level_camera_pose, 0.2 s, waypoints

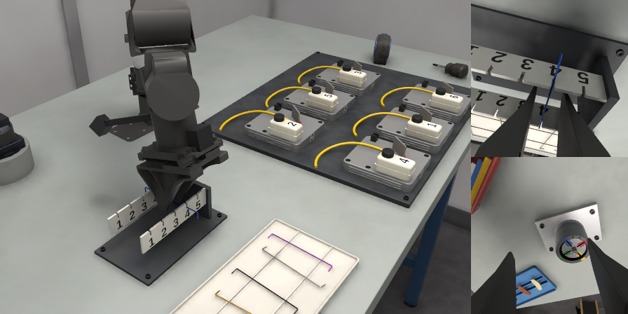R -281 360 225, 4 100 -6, 67 2 75, 75. L -92 431 560, 17 96 -22, 58 8 81, 26. Camera 483, 0 54 84, 100 -1 0
R430590306504600494567502575075 L477608390517596478558508581026

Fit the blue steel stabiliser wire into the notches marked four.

L475597392517596478558508581026
